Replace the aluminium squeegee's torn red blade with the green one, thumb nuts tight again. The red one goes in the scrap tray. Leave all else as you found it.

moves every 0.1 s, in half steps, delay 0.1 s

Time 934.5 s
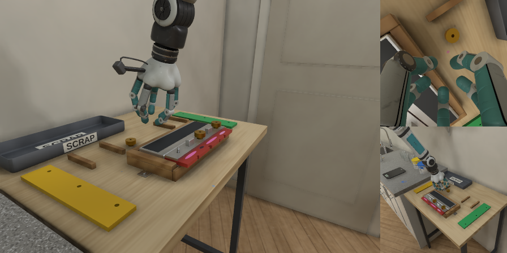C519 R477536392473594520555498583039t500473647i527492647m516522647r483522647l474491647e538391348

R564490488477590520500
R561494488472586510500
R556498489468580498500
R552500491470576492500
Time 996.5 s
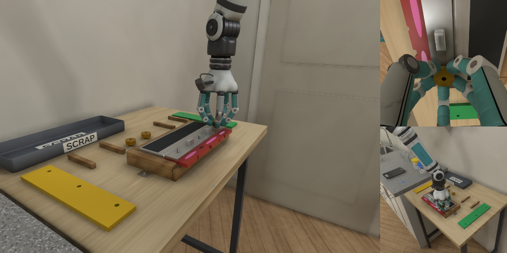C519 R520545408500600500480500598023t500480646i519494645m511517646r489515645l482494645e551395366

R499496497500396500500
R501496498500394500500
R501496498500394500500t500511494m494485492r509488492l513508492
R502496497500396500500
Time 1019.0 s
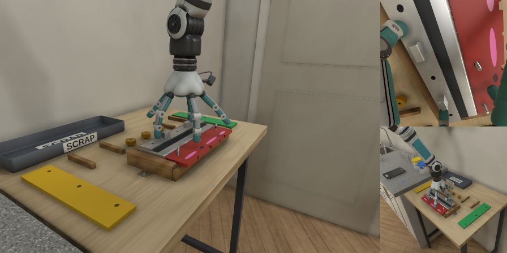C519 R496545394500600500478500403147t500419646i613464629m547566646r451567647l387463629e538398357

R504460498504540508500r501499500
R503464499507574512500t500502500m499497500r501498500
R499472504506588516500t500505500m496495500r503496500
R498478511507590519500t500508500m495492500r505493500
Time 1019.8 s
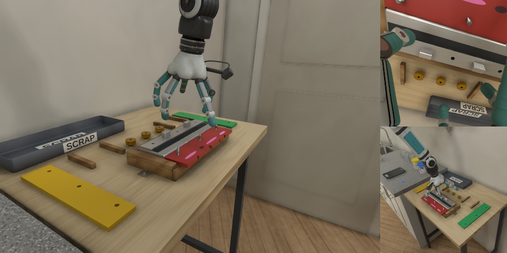C519 R494533399484597516403487480117t500432646i613464629m538553646r461554646l387463629e545387352

R494486520495584528500t500505500m493491500r507491500
R495486521493580529500t500507500m493490500r507490500
R495488518493576529500t500508500m493490500r507490500
R497492512495550521500t500509500m493490500r507490500
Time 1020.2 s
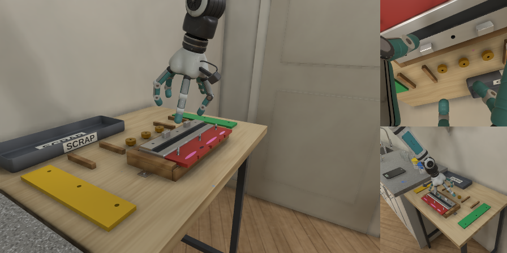C519 R492530404475594524414467539093t500440646i613464629m530542646r469543646l387463629e547385352

R499496502497520508500t500508500m493490500r507490500
R503498499t500509500m493491500r507490500
Rt500510500m493491500r507490500
Rt500511500m493491500r507491500
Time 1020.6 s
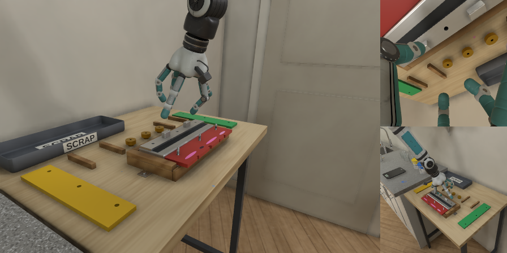C519 R492530405474593525419465547067t500451646i613464629m522531646r477531646l387463629e547385352

Rt500511500m493490500r507491500
Rt500511500m494491500r507491500
Rt500511500m497496500r503496500 B498503500
Rt500511500m498496500r503496500 B493509500
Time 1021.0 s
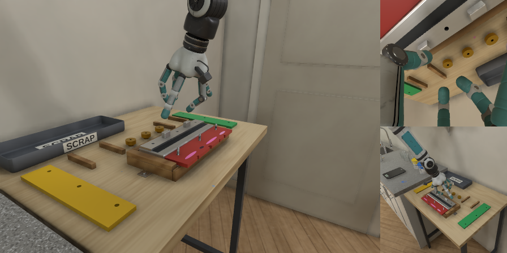C519 R492530404474593525419465547044t500463646i613464629m515521647r484522647l387463629e547385352

Rt500511500r502497500 B486516500
Rt500501499m498497499r502497499 B480524500
Rt500499500m499500500r500499500 B474531500
Rt500502500m499500500r500499500 B470536500
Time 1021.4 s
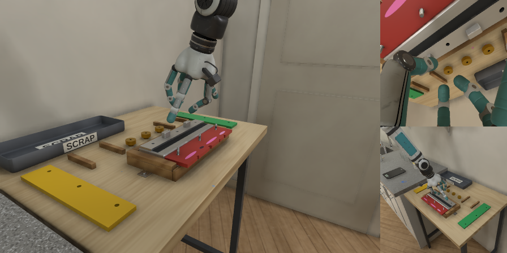C519 R497530395474593525419465547033t500472646i613464629m514518646r486519646l387463629e551385344

B467540500
Rt500504500 B465542500
Rt500502499m499498499r502498499 B464544500
Rt500499500m501500500r501500500 B464544500
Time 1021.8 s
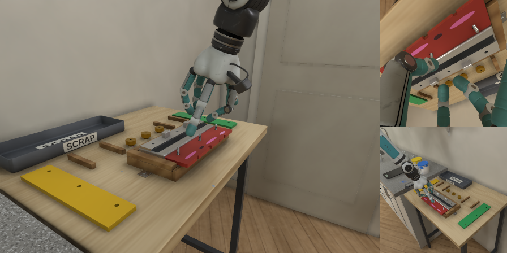C519 R509530372474593525419465547030t500476646i613464629m513519646r486518646l387463629e565385319

Rt500501500m500499500r501499500 B465542499
Rt500505498i498501502m497496498r503496498l501500501 B468539499
Rt500510496i495502505m494493496r505493496l504501504 B471535500
Rt500500501i498500502m501502501r498502501 B476529500
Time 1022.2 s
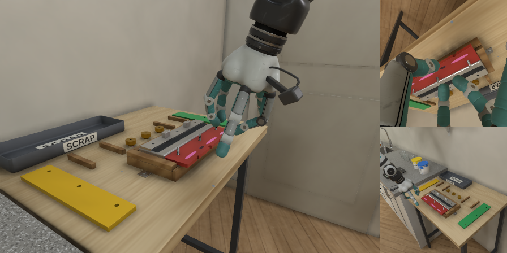C519 R520530352474593525419465547021t500480644i611464631m511515645r490515645l389464630e575385300

Ri502499498m503504502r497504502l499500499 B481523500
Ri503499497l497499497 B487516500
B494508500
hold
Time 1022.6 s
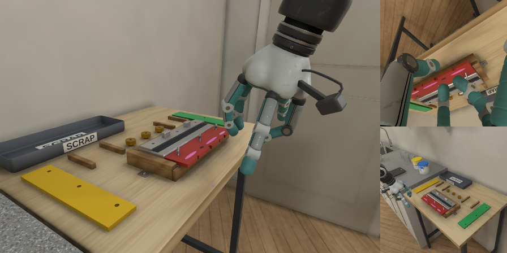C519 R525530343474593525419465547029t500477646i612464630m513518646r487518646l388464630e580385292

hold
hold
hold
hold
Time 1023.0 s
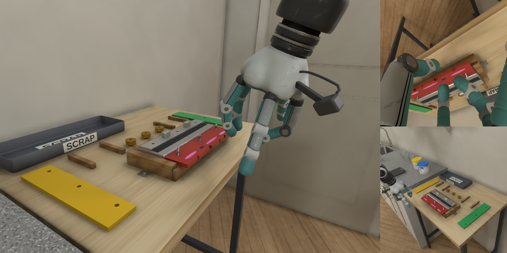C519 R524530344474593525419465547030t500477647i613464629m513519646r487519647l387463629e580385291

R503502517506500506500
R502510540514500512500
R502518562518500519500
R501520573521500526500
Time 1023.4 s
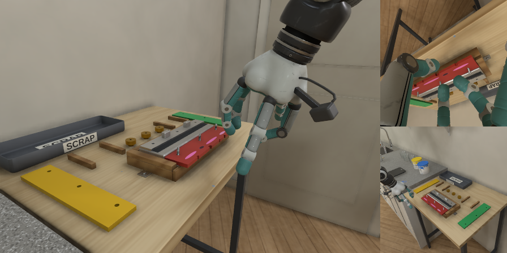C519 R524532350469590531421457544030t500477647i613464629m513519646r487519647l387463629e580387293

R502522579522500532500
R502522583523500534500
R501528578519498537500
R500534568516496537500
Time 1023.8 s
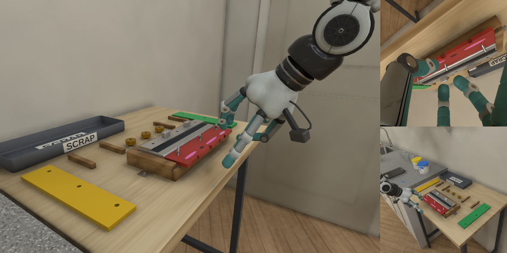C519 R523538370447572545436431535030t500477647i613464629m513519647r487519647l387463629e582400308

R499546545513494535500
R495552525508492532500
R490550515505492528500
R486542510504494522500
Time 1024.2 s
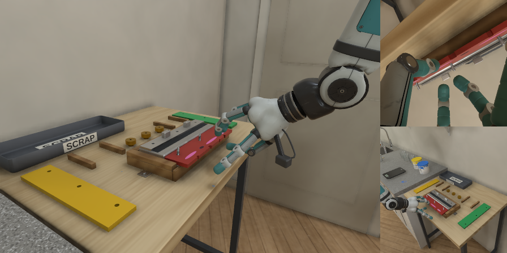C519 R521548377429554545453416527030t500477647i613464629m513519647r487519647l387463629e584419318

R483524508503496514500
R482508509
R488500507
hold
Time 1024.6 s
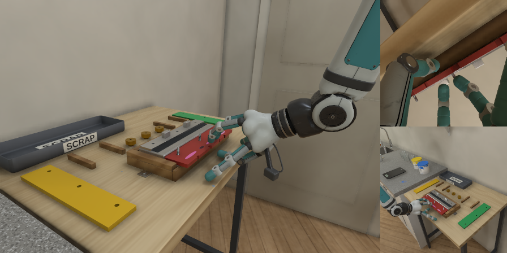C519 R518552380425550544457413525030t500477647i613464629m513519647r487519647l387463629e583426320

hold
hold
R493498503
R486498507
R484498509498500499500
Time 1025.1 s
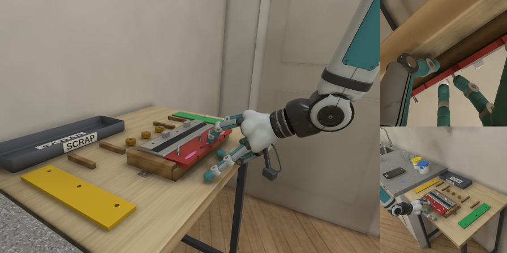C519 R517552380425550545457413525030t500477647i613464629m513519647r487519647l387463629e583426320

R486498507
R489500505
hold
hold
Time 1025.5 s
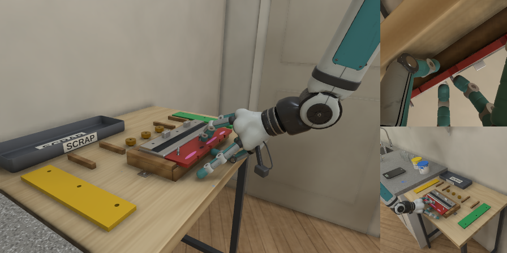C519 R514552382426551544457414526030t500477647i613464629m513519647r487519647l387463629e582427319

hold
Rt500503500m498497500r502497500
Rt500505500m497496500r503496500
Rt500505500m497496500r503496500
Rt500505500m497496500r503496500
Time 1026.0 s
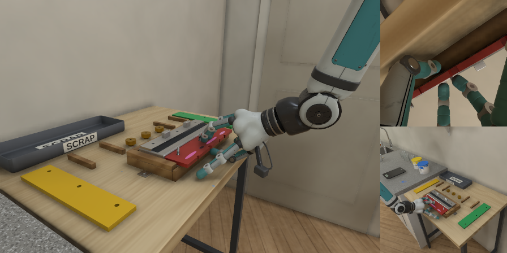C519 R514552382426551544457414526023t500481647i613464629m512516647r488516647l387463629e582427320

Rt500505500m497496500r503496500
Rt500505500m497496500r503495500
Rt500505500m497495500r501499500
Rt500504498m498496498r503496498
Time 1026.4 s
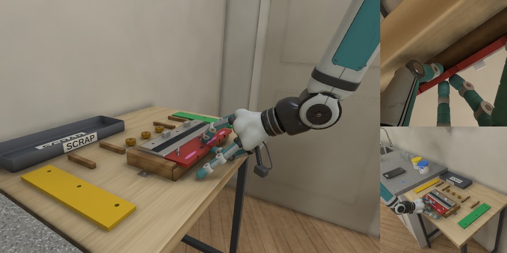C519 R514552382426550544457414526014t500486648i613464629m509513648r491513648l387463629e582427320

Rt500511492i495501504m494491493r507490493l504502504
Rt500518487i494502505m490485488r510485489l506502505
Rt500520486i494502505m489484488r511484488l506502505
R502500497i494502505l506502505
Ri494502505l506502505
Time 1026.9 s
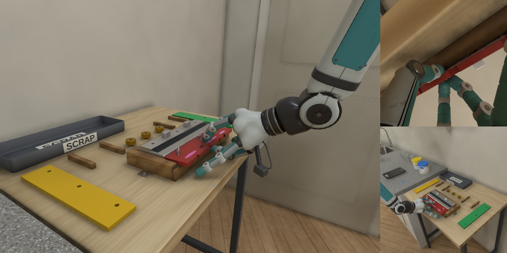C519 R514551382425549544458413525011t500488645i607465634m507512646r493512646l393465634e582427320

Ri494502504l506502505
Ri494502504l506502504
R502504497502500504500i494502504l506502504
R503504495508500513500i493502504
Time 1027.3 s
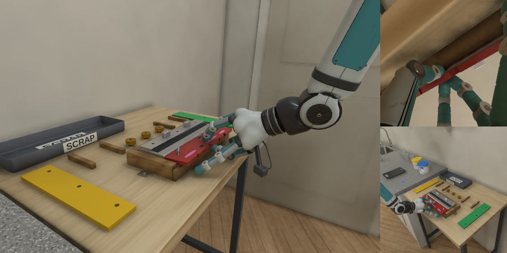C519 R513551382425549545458413525010t500488645i600468639m507512646r493512646l400468640e582428320

R505504496511500519500i493502504l505502503
R504500498512500522500t500517489i493502504l504501502
R504496498514500522500
R501496498516500523500t500514490i496501502l503501502
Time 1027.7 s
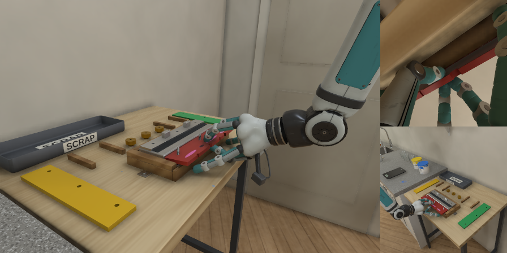C519 R514551382419535548470406519008t500491644i593470643m506512646r494512646l405469643e583434321

R501496498515500524500t500513491m491485489r509484488l503501502
R501496498513500523500
R501496498512500522500t500512492m491484488r510484488l501500500
R501494498512500522500
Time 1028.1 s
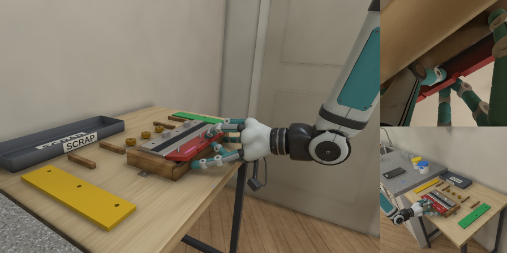C519 R514549382415516550486401509006t500493643i589471645m506512646r494512646l408470645e583444322

R501490498512500518500
R501486498t500511492m490484488l502501501
R500482500
R500476500
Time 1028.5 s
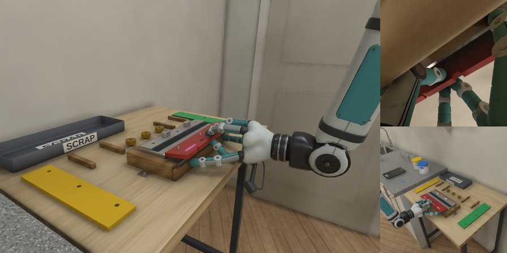C519 R514548382414507551494400504006t500492643i589470645m506511646r494511646l408470644e584447322

R500470500501500503500
R501468498500500500500
R502476497498500499500
hold
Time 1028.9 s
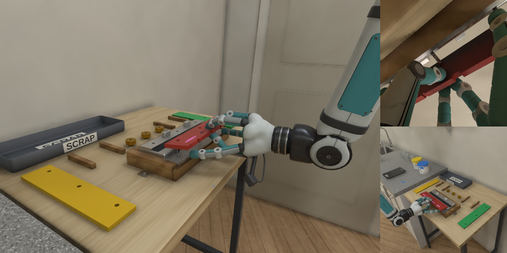C519 R514542382414507551494400504006t500492643i589470645m506511645r494511646l410471645e584441322

hold
hold
R501496498
hold
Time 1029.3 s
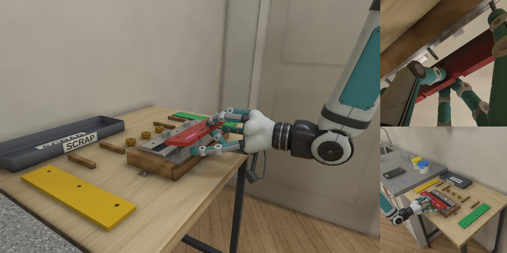C519 R514542382414507551494400504006t500492643i589470645m506511645r494511646l410471645e584440322

hold
R500496500t500511493m489486488r511485488l501500500
hold
R499496497
hold
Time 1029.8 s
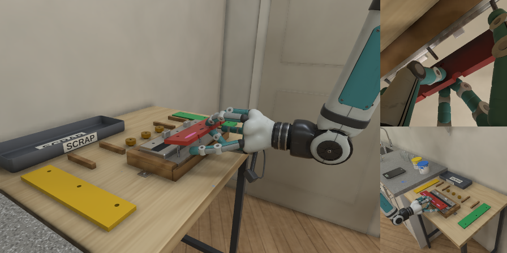C519 R513541382414507551494400504006t500492643i589470645m506511645r494511646l411471645e583440322

hold
R501486498500510478500
R499476497500520457500
R498470496500520450500
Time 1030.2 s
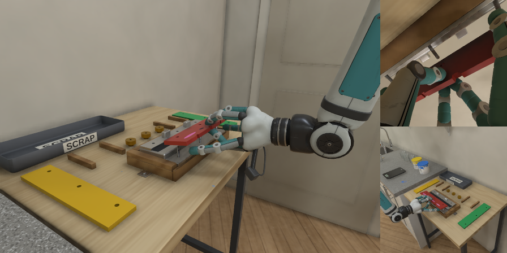C519 R513539383420520557479402505006t500492643i589470645m506511645r494511646l411471645e581430319

R499474494499518451500
R499474497499516456500
R498474499496514459500
R496474499493510464500
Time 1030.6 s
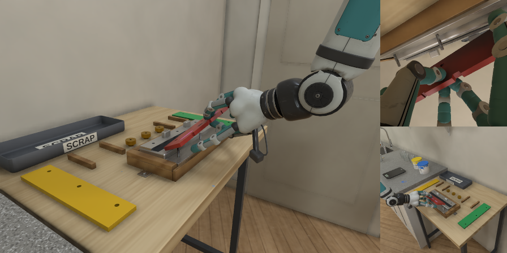C519 R513535383439545565448415510006t500492643i589470645m506511645r494511646l411471645e576413311

R496476499489510466500t500511494r512486488
R496476499487508469500
R494476501483506474500
R495478504480506479500
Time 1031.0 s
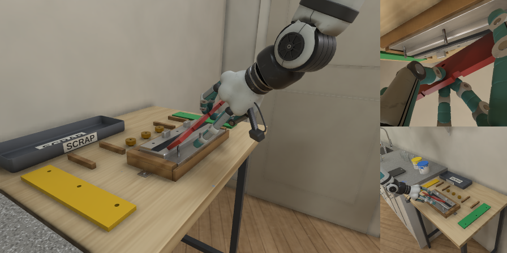C519 R512531383455564562431431522006t500491644i589470645m506511645r494511645l411471645e575404305

R494476506477504484500
R494476506475500488500t500513492m488486488r512486488
R494478506473498494500
R492480504471498500500
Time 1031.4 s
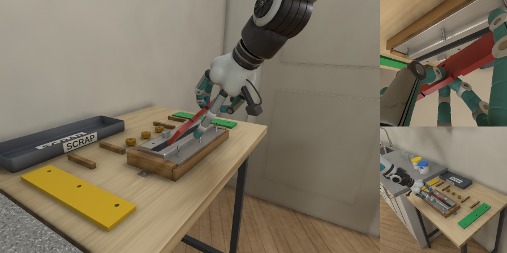C519 R511527384462579549426443534006t500491644i589470645m506510645r494511645l411471645e577400304

R494480506471496504500
R494480508472492510500
R494482508475492512500
R496488502484494509500
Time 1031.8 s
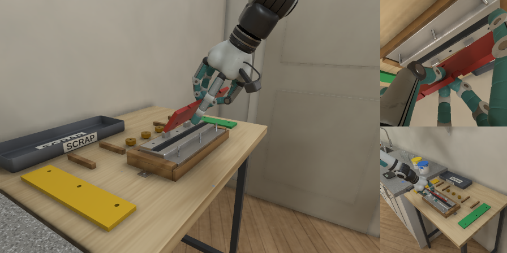C519 R509524385456585530427447543006t500491644i589470645m506510645r494511645l411471645e581401307

R499494497
hold
hold
hold
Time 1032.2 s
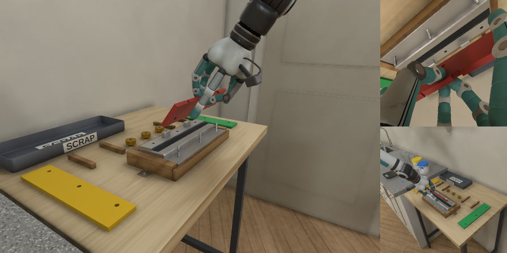C519 R508524385454585527427447543006t500491644i589470645m506510645r494511645l411471645e582401308

hold
R504498498
R504498498
hold
hold
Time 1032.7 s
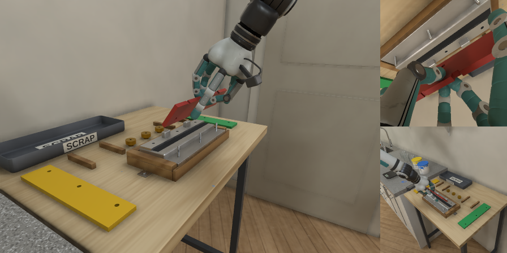C519 R508524385454585527427447543006t500491644i589470645m506510645r494511645l411471645e582401308

B502498500
B507491500
B515482500
B523474500
R498502506498500499500 B529466500
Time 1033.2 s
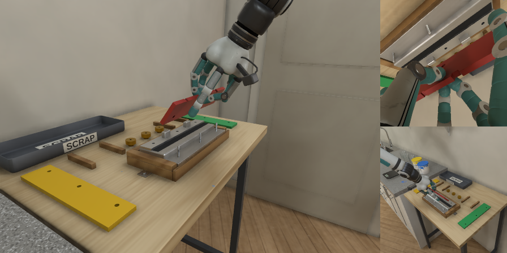C519 R506523390454585527427447543006t500491644i589470645m506510645r494511645l411471645e577402316

B534460500
B538455499
R503498499 B540452499
B541451500
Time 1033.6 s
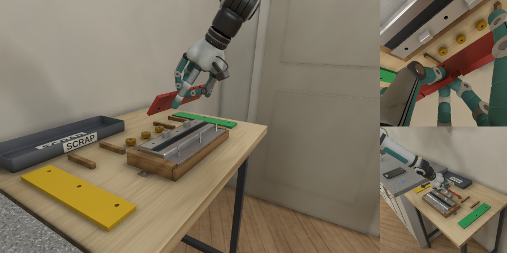C519 R495524409455585527427447543006t500491644i589470645m506510645r494511645l411471645e568402332

B541452500
B539455500
B536459500
B531464499
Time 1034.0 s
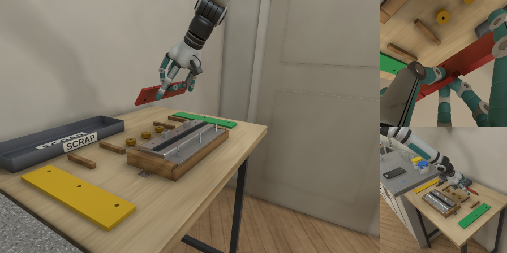C519 R480524436455585527427447544006t500491644i589470645m506510645r494511645l411471645e552401361

B525470499
B518478500
B511487500
hold
